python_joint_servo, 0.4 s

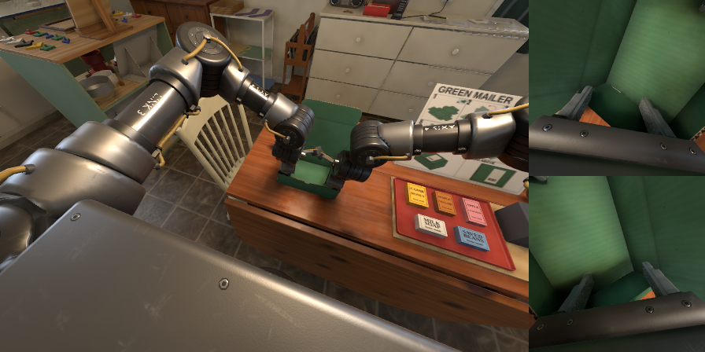R joints 98 10 -120 106 -58 -31 97, 570 -76 788, 52 7 -85, 85 -10 52, 83. L joints 99 7 -119 105 -66 -31 107, 569 83 798, 54 2 -84, -83 -15 -54, 80. Torso joints 633. Base. Head 20 55. Camera 114 24 1319, 55 20 -81, 34 -94 0
right.servo_j([1.706, 0.173, -2.088, 1.844, -1.014, -0.549, 1.699])
right.gripper.move(0.083)
left.servo_j([1.721, 0.120, -2.074, 1.838, -1.157, -0.542, 1.863])
left.gripper.move(0.080)
torso.move(0.633)
base.move(0.000, 0.000, 0.000)
head.move(0.351, 0.952)

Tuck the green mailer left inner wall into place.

right.servo_j([1.685, 0.165, -2.113, 1.828, -1.013, -0.579, 1.679])
right.gripper.move(0.086)
left.servo_j([1.698, 0.123, -2.089, 1.809, -1.152, -0.544, 1.842])
left.gripper.move(0.081)
torso.move(0.632)
base.move(0.000, 0.000, 0.001)
